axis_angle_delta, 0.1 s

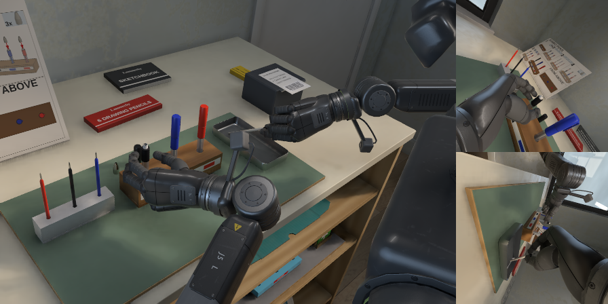R 403 -297 874, 88 -5 -47, 5 100 -1, 0, tips 16 38 125, 16 57 125, 7 44 66, -10 41 59, -22 41 53. L 519 -41 892, 85 -49 -21, -50 -87 0, 25, tips 14 -27 125, 23 -66 125, 6 -67 125, -10 -40 66, -21 -39 60. Base. Camera 136 432 1376, 35 -72 -60, -85 -51 12

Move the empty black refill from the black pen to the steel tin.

right position: 0.4 0.3 2.5; rotation: 0.28 0.95 -0.15 4.8; gripper: 0.2; thumb: 0.1 -0.4 0.0; index: 0.0 0.4 0.0; middle: 0.0 0.0 0.1; ring: 0.0 0.0 0.1; little: 0.0 0.0 0.1
left position: 0.0 0.0 0.0; gripper: 2.5; thumb: 0.0 0.0 0.0; index: 0.0 0.1 0.0; middle: 0.0 0.0 0.0; ring: 0.0 0.0 0.0; little: 0.0 0.0 0.0
base: 0.0 0.0 0.0
